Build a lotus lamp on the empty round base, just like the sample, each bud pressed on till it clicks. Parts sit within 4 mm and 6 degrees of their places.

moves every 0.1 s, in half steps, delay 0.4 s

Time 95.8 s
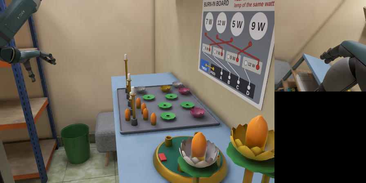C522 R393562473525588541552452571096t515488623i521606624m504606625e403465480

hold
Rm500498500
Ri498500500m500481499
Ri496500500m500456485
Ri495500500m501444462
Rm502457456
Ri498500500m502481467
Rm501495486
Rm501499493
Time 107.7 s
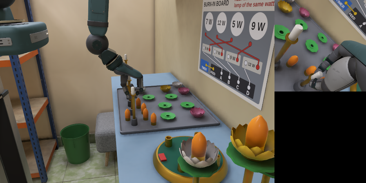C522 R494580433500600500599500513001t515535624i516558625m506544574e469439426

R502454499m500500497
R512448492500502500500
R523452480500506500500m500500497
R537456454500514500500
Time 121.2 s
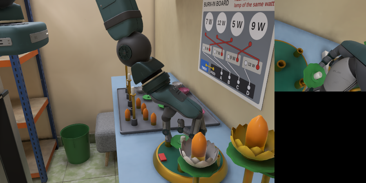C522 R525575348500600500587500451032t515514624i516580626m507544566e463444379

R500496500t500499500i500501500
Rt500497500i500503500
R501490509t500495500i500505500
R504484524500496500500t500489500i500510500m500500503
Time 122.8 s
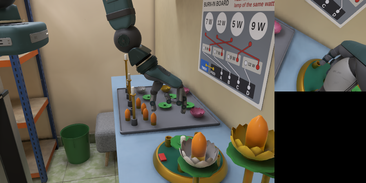C522 R521573393500600499598500480049t515503624i515590626m507544574e467436401

R485510610502476499500
R485510610500476500500
R484512611501474502500
R484512611500476500500
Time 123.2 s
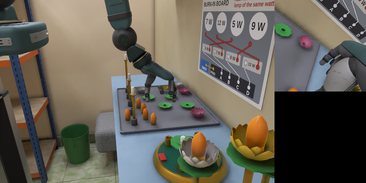C522 R518575419500600499600500500049t515503624i515590626m507544574e469437414

R484512611502476499500
R483512609502476499500
R481514610500476500500
R480516608501476502500
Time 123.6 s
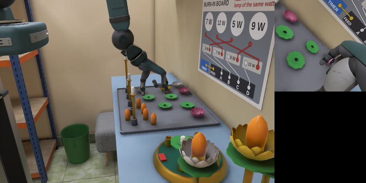C522 R514578442500600500598500519049t515503624i515590626m507544574e469439428

R480516608500476500500
R478516610502476499500
R476518606502478499500
R474520600500478500500
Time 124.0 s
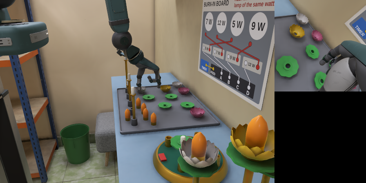C522 R510581465499600500593501537049t515503624i515590626m507544574e467442442

R476522580500482500500
R478522555502488499500
R485518529
R493512512
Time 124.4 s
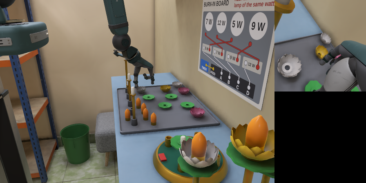C522 R506585484500600499586500551049t515503624i515590626m507544574e464447455

hold
R500500500500500500500
hold
hold
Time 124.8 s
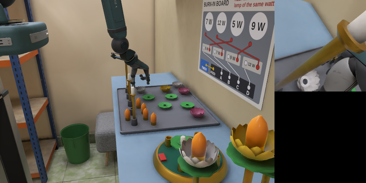C522 R503589492500600500583500556049t515503624i515590626m507544574e463451460

R500508500t500505500i500497500
R501516502
R501520502t500505500
R500520500t500505500i500497500
R499516498t500504500i500497500
R499512498t500504500i500497500
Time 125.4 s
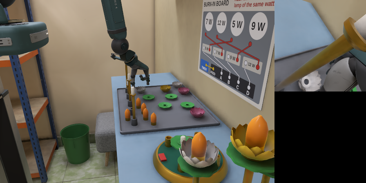C522 R503591492500600500583500556045t516506624i515588626m507544574e463453460

R500506500t500504500i500497500
Ri500497500
Rt500503500i500496500
Rt500503500i500496500
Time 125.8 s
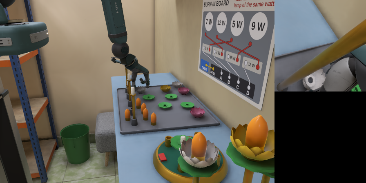C522 R503594492500600500583500556038t516511624i515585626m507544574e464456461

Rt500503500i500496500
Rt500503500i500495500
Rt500501500i500498500
Rt500505499i500495499m500500499
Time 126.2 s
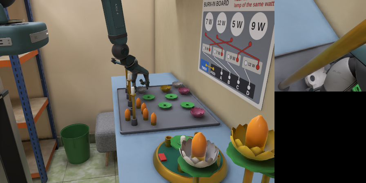C522 R503595492500600500583500556033t515514624i515581626m507544574e464456461

Rt501509499i501492499m500500497
Rt501510499i501491499
R502498499t501512499i501489499m500500497
R505486492500502500500m500500497
R508472483500504500500m500500497
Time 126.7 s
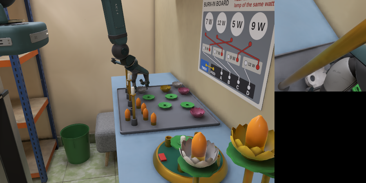C522 R503594492500600500583500556030t515516624i515579625m507544572e464456461

R514466455500510500500m500500497
R518466429500516500500
R519468409500520500500m500500497
R520470399498522501500
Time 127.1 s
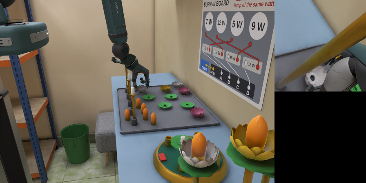C522 R505590489500600500584500554029t515517624i516579626m507544568e464453459

R520470394498524501500
R518472393500524500500m500501498
R517474391500524500500
R517474391498524501500
